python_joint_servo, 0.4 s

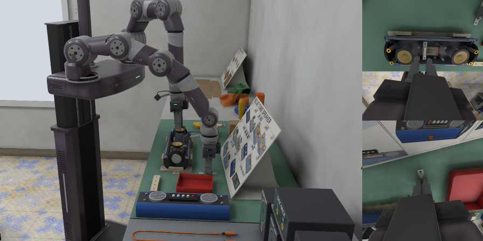R joints -15 81 17 46 0 36 -6, 540 -62 19, 0 0 -100, 35 -94 0, 5. L joints -21 31 43 103 9 -2 24, 349 79 132, 7 -2 -100, 20 -98 4, 20. Torso joints 854. Base. Camera 966 -1342 697, -37 87 -33, 92 40 1
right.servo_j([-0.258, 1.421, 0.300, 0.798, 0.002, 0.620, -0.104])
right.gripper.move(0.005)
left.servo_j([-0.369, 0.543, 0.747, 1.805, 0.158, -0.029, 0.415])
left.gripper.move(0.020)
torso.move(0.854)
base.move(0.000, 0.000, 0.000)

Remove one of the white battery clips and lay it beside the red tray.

right.servo_j([-0.258, 1.433, 0.296, 0.789, 0.002, 0.623, -0.104])
right.gripper.move(0.000)
left.servo_j([-0.390, 0.764, 0.559, 1.794, -0.003, 0.024, 0.747])
